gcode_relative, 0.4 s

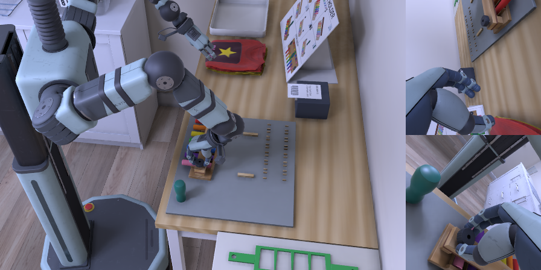R 413 -138 855, 1 1 -100, -88 47 0, 20, tips 13 23 104, 20 56 105, 5 55 105, -8 36 46. L 479 306 932, 46 26 -85, -50 87 0, 40, tips 13 -13 104, 20 -66 106, 5 -66 105, -8 -34 55. Base. Camera 379 -1062 1908, 4 70 -71, 100 -9 -4

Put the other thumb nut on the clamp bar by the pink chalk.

T1 G91 G1 X-0.4 Y0.8 Z-4.1 A-0.1 B0.1 C0.0 S5.7
T2 G91 G1 X-0.4 Y0.0 Z0.2 A0.0 B0.0 C0.0 S40.3
